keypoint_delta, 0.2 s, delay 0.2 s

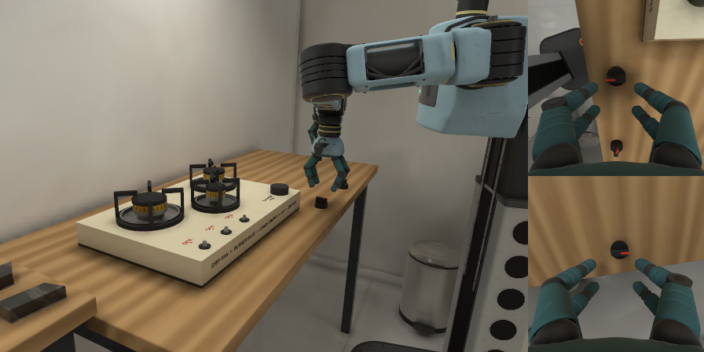R 258 285 1537, 0 100 1, -80 0 59, 51, tips 18 -34 131, 19 33 131, -19 33 131, -19 -33 131. L 181 297 979, 0 100 0, -87 0 49, 47, tips 19 31 131, 19 -31 131, -19 -31 131, -19 32 131. Base. Camera 361, 1 28 96, 100 -3 0

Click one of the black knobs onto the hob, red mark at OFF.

R500500500503500497496500503t500500500i500500500m500500500r500500500 L499539500504499499497499505t500498500i500503500m500502500r500498500 B500500500
